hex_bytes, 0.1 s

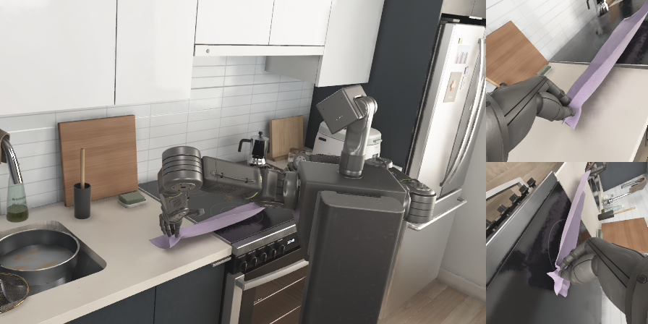R 203 755 1740, -9 92 39, -90 10 -43, 0, tips 13 34 104, 18 46 106, 4 44 105, -11 39 102, -24 40 92. L -135 761 1403, 11 98 18, 34 13 -93, 0, tips 12 -34 105, 18 -42 106, 4 -40 106, -11 -38 102, -24 -40 91. Camera 1739, 4 33 94, 99 -11 0

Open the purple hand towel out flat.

8737EC82481984E7E4FFF8008008008008008008008008008008008008008008008228668497E982880FFFF800800800800800800800800800800800800800800800
